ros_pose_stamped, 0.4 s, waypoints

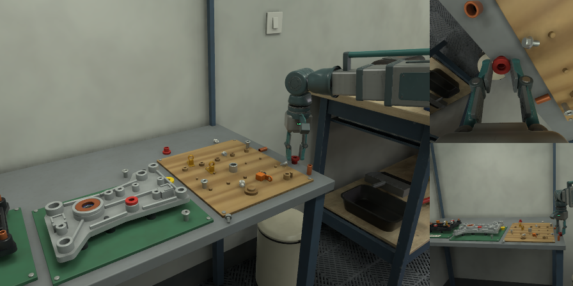R 191 -533 22, 0 0 -100, 84 -53 0, 27. Base. Camera 916 139 464, -50 -78 -38, -84 55 -1
pose: {position: {x: 0.1910, y: -0.5334, z: 0.0223}, orientation: {x: -0.876, y: -0.482, z: 0.001, w: 0.001}}
gripper: {position: 0.0266}
base: {forward: 0.0000, left: 0.0000, turn_left: 0.000}

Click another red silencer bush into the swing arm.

pose: {position: {x: 0.2216, y: -0.5414, z: 0.0823}, orientation: {x: -0.876, y: -0.482, z: 0.001, w: 0.001}}
gripper: {position: 0.0004}
base: {forward: -0.0005, left: -0.0001, turn_left: 0.000}
